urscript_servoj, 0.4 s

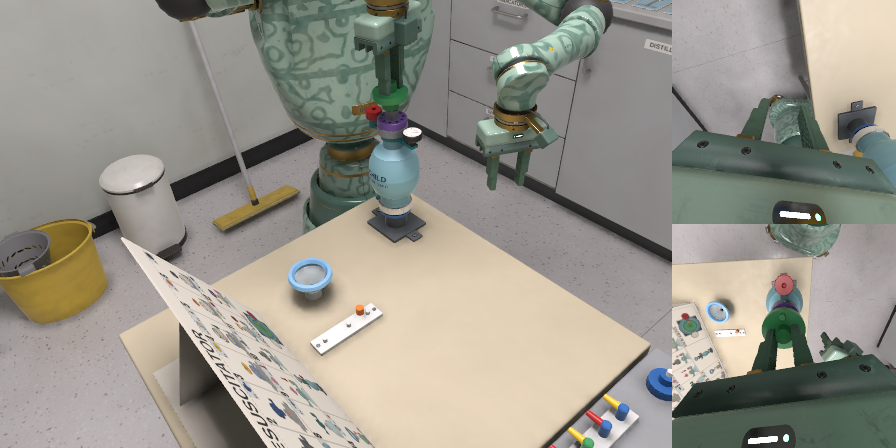R joints 114 19 -90 106 142 -111 92, 407 -30 304, 0 0 -100, -51 86 0, 20. L joints 73 35 -75 99 108 -113 -89, 483 159 103, 0 -1 -100, -13 -99 1, 41. Torso joints 315. Base. Camera 1212 -322 712, -76 16 -63, 28 95 -10
servoj([1.9921, 0.3338, -1.5667, 1.8417, 2.4847, -1.9390, 1.6095]) # right
rq_move(208) # right
servoj([1.2740, 0.6162, -1.3104, 1.7345, 1.8790, -1.9759, -1.5592]) # left
rq_move(159) # left
set_torso([0.315])
set_base([0.000, 0.000, 0.0000])

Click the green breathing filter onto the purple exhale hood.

servoj([1.9608, 0.3345, -1.5767, 1.8546, 2.4407, -1.9188, 1.6079]) # right
rq_move(255) # right
set_base([0.000, 0.000, 0.0002])
